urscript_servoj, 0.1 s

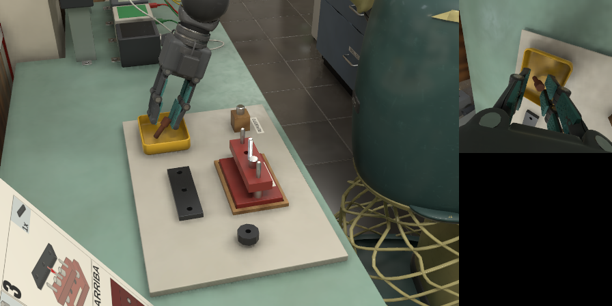R joints 130 20 69 120 -83 -55 -5, 604 140 64, 36 24 -90, -90 -18 -40, 30. Torso joints 424. Camera 491 1051 623, -1 -81 -58, -100 1 0
servoj([2.2653, 0.3480, 1.1971, 2.0915, -1.4551, -0.9585, -0.0833])
rq_move(186)
set_torso([0.424])

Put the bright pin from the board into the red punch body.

servoj([2.2942, 0.3712, 1.2255, 2.0993, -1.3970, -0.9900, -0.1126])
set_torso([0.423])
